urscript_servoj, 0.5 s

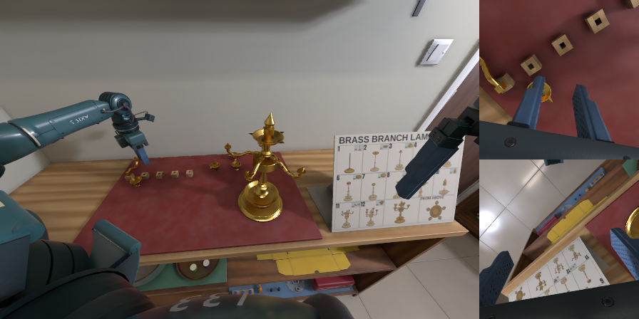R joints 139 43 -100 115 -48 97 -109, 319 -148 343, 0 0 -100, 0 100 0, 110. L joints 111 88 -109 85 -88 90 -19, 382 572 126, 2 -2 -100, -27 -96 1, 33. Torso joints 346. Base. Head 26 37. Camera 107 38 488, 72 35 -60, 44 -90 0
servoj([2.4264, 0.7443, -1.7472, 2.0010, -0.8345, 1.6918, -1.8960]) # right
rq_move(0) # right
servoj([1.9356, 1.5401, -1.9063, 1.4841, -1.5430, 1.5793, -0.3319]) # left
rq_move(179) # left
set_torso([0.346])
set_base([0.000, 0.000, 0.0000])
set_head([0.4510, 0.6489])

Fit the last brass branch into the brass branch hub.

servoj([2.4313, 0.7431, -1.7514, 1.9988, -0.8315, 1.6916, -1.8988]) # right
servoj([1.9005, 1.3384, -2.1521, 0.9085, -1.3502, 1.4154, -0.0484]) # left
set_base([0.000, 0.000, 0.0003])
